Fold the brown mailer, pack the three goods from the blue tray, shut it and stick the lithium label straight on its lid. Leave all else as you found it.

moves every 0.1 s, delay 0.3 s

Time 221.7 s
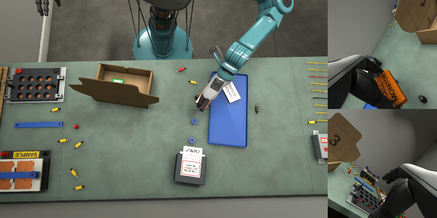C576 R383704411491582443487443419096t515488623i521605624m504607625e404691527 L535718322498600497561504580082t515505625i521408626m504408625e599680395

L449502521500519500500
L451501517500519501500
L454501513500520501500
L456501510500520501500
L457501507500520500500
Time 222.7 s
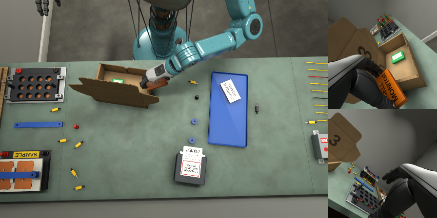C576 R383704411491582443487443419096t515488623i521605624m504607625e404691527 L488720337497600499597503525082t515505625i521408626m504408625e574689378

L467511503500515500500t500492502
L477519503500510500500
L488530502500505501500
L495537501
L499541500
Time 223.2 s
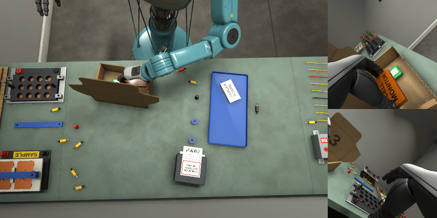C576 R383704411491582443487443419096t515488623i521605624m504607625e404691527 L467724339497600501600503492082t515505625i521408626m504408625e552690370

L500540501
L501530501
L501518500
L500512500
L500511500
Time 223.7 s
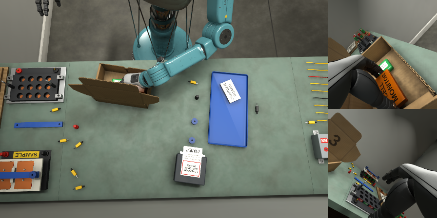C576 R383704411491582443487443419096t515488623i521605624m504607625e404691527 L466742339496600501599504490082t515505625i521408626m504408625e549694374

L500507500
hold
hold
hold
hold
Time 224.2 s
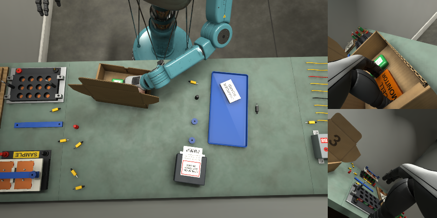C576 R383704411491582443487443419096t515488623i521605624m504607625e404691527 L466747339496600500599504490082t515505625i521408626m504409625e548696376

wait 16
Lt500493501i499504500m500504500
Lt500497501i500502500m500502500
Lt500501500i500499500m500499500
Lt500501500
Lt500502499i500498500m500498500
Lt500502499i500498500m500497500
Lt500503499i500495500m500494500
Lt501505499i500491499m500486500
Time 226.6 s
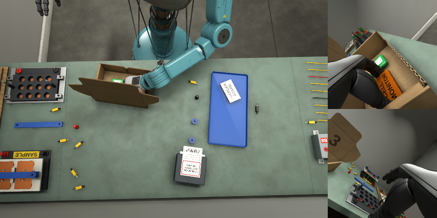C576 R383704411491582443487443419096t515488623i521605624m504607625e404691527 L466748339496600500599504490084t515506625i521407626m504407625e548696376

Lt500507498i500492499m500485499
Lt500507498i500494499m500487499
Lt500506498m500492499
Lt500506498m500496499
Lm501499499
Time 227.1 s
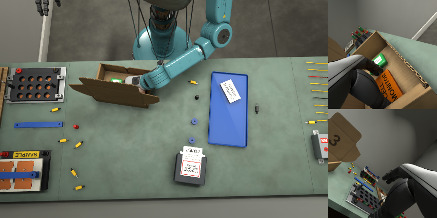C576 R383704411491582443487443419096t515488623i521605624m504607625e404691527 L466748339496600500599504490096t516510624i521396625m504393625e548696376

Lm501501500
Lm501502500
L500495500m500503500
L500490500t499502499m500504500
L500491500m499504501
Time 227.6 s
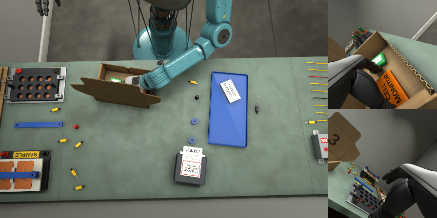C576 R383704411491582443487443419096t515488623i521605624m504607625e404691527 L466748339496600500599504490096t516514623i521396625m504389624e548696376

L501496500t499500500
hold
hold
L500500500t500499500
hold
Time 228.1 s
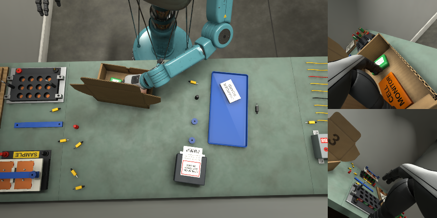C576 R383704411491582443487443419096t515488623i521605624m504607625e404691527 L466745339496600500599504490096t515514622i521396625m504394625e549695375

hold
hold
hold
L500497500t501497501i501500500
L500482500t500488502i500506501m500506500
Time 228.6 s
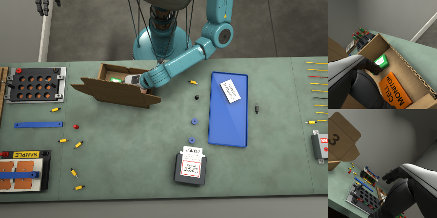C576 R383704411491582443487443419096t515488623i521605624m504607625e404691527 L466745339496600500599504490096t515513622i521396625m504394625e549695375

L500465499i500511500m500511500
L500456499t500491501m500512500
L502456499t500494500i500505498m500510500
L509462499500499500500t500495500i500500499m500505500
L520470499500498500500t500495500i500502500m500501500
L535483499501496500500t501486501i500510501m500504500
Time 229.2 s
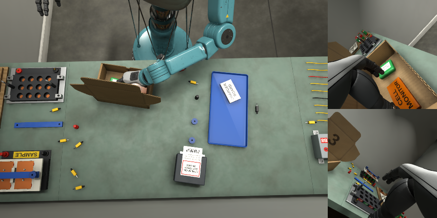C576 R383704411491582443487443419096t515488623i521605624m504607625e404691527 L466733339496600500599504490080t515502624i521408626m504404625e551692372

L548493499501494500500t500499500i500501500m500501500
L554498498500494500500i500499500
L555498498500494500500e548492517
L555498498500494499500
L555499499501493499500
